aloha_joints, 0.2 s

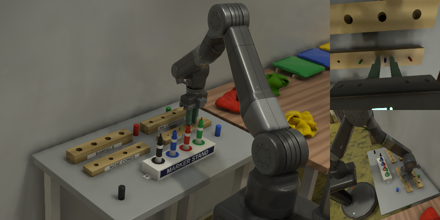R joints 20 57 72 0 51 -20, 588 -258 40, 0 0 -100, 1 -100 0, 22. Torso joints 492. Base. Camera -517 1135 960, 60 -67 -44, -72 -69 8
[0.342, 0.994, 1.254, -0.002, 0.893, -0.348, 0.20, 0.492, 0.000, 0.000, 0.000]

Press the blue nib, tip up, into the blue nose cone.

[0.342, 0.994, 1.252, -0.002, 0.896, -0.349, 0.00, 0.492, 0.000, 0.000, 0.000]
